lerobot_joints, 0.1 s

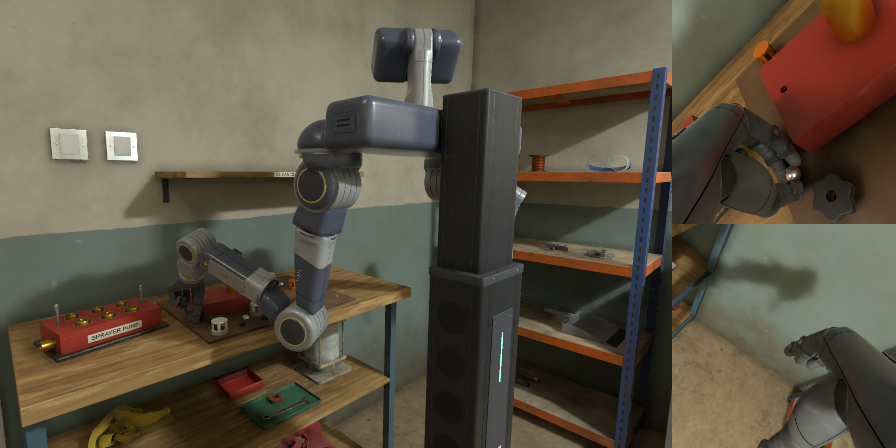R joints 95 50 -17 69 52 -104 -63, 231 -663 113, 0 0 -100, 100 0 0, 96, tips 15 -12 123, 21 106 124, 4 106 125, -13 107 122, -28 104 102. L joints 14 17 13 99 16 -84 -32, 490 318 23, 0 0 -100, -99 13 0, 9, tips 15 -31 125, 24 -57 126, 6 -53 126, -10 -40 66, -21 -39 60. Torso joints 575. Base. Camera -487 698 398, 74 -66 -13, -67 -74 0
{"right_j1.pos": 95.2, "right_j2.pos": 50.0, "right_j3.pos": -17.2, "right_j4.pos": 69.2, "right_j5.pos": 51.9, "right_j6.pos": -104.2, "right_j7.pos": -63.5, "right_grip.pos": 100, "right_thumb_x.pos": 14.9, "right_thumb_y.pos": -12.0, "right_thumb_z.pos": 123.1, "right_index_x.pos": 21.1, "right_index_y.pos": 105.6, "right_index_z.pos": 124.2, "right_middle_x.pos": 3.9, "right_middle_y.pos": 106.3, "right_middle_z.pos": 125.3, "right_ring_x.pos": -12.6, "right_ring_y.pos": 106.7, "right_ring_z.pos": 121.6, "right_little_x.pos": -28.1, "right_little_y.pos": 104.3, "right_little_z.pos": 102.2, "left_j1.pos": 14.4, "left_j2.pos": 17.0, "left_j3.pos": 12.6, "left_j4.pos": 99.1, "left_j5.pos": 16.4, "left_j6.pos": -84.5, "left_j7.pos": -31.8, "left_grip.pos": 9, "left_thumb_x.pos": 15.0, "left_thumb_y.pos": -31.4, "left_thumb_z.pos": 125.3, "left_index_x.pos": 24.5, "left_index_y.pos": -57.0, "left_index_z.pos": 126.1, "left_middle_x.pos": 5.9, "left_middle_y.pos": -53.4, "left_middle_z.pos": 125.7, "left_ring_x.pos": -9.6, "left_ring_y.pos": -39.9, "left_ring_z.pos": 66.3, "left_little_x.pos": -20.9, "left_little_y.pos": -39.3, "left_little_z.pos": 59.8, "t1.pos": 574.9, "forward.pos": 0.0, "left.pos": 0.0, "turn_left.pos": 0.0}

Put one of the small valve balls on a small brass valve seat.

{"right_j1.pos": 95.2, "right_j2.pos": 50.0, "right_j3.pos": -17.2, "right_j4.pos": 69.2, "right_j5.pos": 51.9, "right_j6.pos": -104.2, "right_j7.pos": -63.5, "right_grip.pos": 100, "right_thumb_x.pos": 14.9, "right_thumb_y.pos": -12.0, "right_thumb_z.pos": 123.1, "right_index_x.pos": 21.1, "right_index_y.pos": 105.6, "right_index_z.pos": 124.2, "right_middle_x.pos": 3.9, "right_middle_y.pos": 106.3, "right_middle_z.pos": 125.3, "right_ring_x.pos": -12.6, "right_ring_y.pos": 106.7, "right_ring_z.pos": 121.6, "right_little_x.pos": -28.2, "right_little_y.pos": 104.3, "right_little_z.pos": 102.2, "left_j1.pos": 14.7, "left_j2.pos": 18.7, "left_j3.pos": 12.7, "left_j4.pos": 99.2, "left_j5.pos": 15.9, "left_j6.pos": -86.2, "left_j7.pos": -31.3, "left_grip.pos": 0, "left_thumb_x.pos": 16.0, "left_thumb_y.pos": -41.4, "left_thumb_z.pos": 122.3, "left_index_x.pos": 23.5, "left_index_y.pos": -54.0, "left_index_z.pos": 124.1, "left_middle_x.pos": 5.9, "left_middle_y.pos": -51.4, "left_middle_z.pos": 123.7, "left_ring_x.pos": -9.6, "left_ring_y.pos": -39.9, "left_ring_z.pos": 63.3, "left_little_x.pos": -20.9, "left_little_y.pos": -39.3, "left_little_z.pos": 56.8, "t1.pos": 574.8, "forward.pos": -0.1, "left.pos": 0.1, "turn_left.pos": 0.0}
